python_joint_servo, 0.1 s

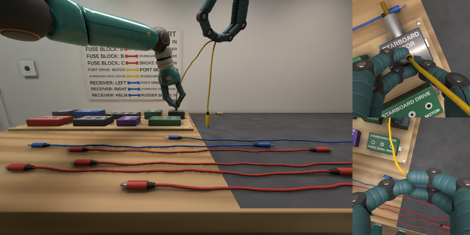R joints 129 66 -67 108 96 -89 148, 517 -98 247, 40 14 -91, 27 -96 -4, 0, tips 0 -6 129, 12 3 130, -12 4 131. L joints 112 34 -67 58 -97 75 -69, 689 1 73, 29 -24 -93, -48 -88 8, 0, tips 0 7 145, 12 -11 146, -12 2 142. Torso joints 397. Base. Head 0 13. Camera 190 0 126, 98 0 -22, 0 -100 0
right.servo_j([2.249, 1.154, -1.168, 1.888, 1.683, -1.550, 2.591])
right.gripper.move(0.000)
right.move_thumb(0.000, -0.006, 0.129)
right.move_index(0.012, 0.003, 0.130)
right.move_middle(-0.012, 0.004, 0.131)
left.servo_j([1.951, 0.588, -1.161, 1.018, -1.688, 1.311, -1.200])
left.gripper.move(0.000)
left.move_thumb(0.000, 0.007, 0.145)
left.move_index(0.012, -0.011, 0.146)
left.move_middle(-0.012, 0.002, 0.142)
torso.move(0.397)
base.move(0.000, 0.000, 0.000)
head.move(0.000, 0.219)

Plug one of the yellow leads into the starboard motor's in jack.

right.servo_j([2.249, 1.152, -1.168, 1.883, 1.683, -1.551, 2.588])
right.move_thumb(0.000, -0.002, 0.126)
right.move_index(0.012, 0.000, 0.129)
right.move_middle(-0.012, 0.000, 0.129)
left.servo_j([1.941, 0.584, -1.165, 1.008, -1.688, 1.309, -1.208])
left.move_thumb(0.000, -0.013, 0.134)
left.move_index(0.012, 0.015, 0.133)
left.move_middle(-0.012, 0.011, 0.137)
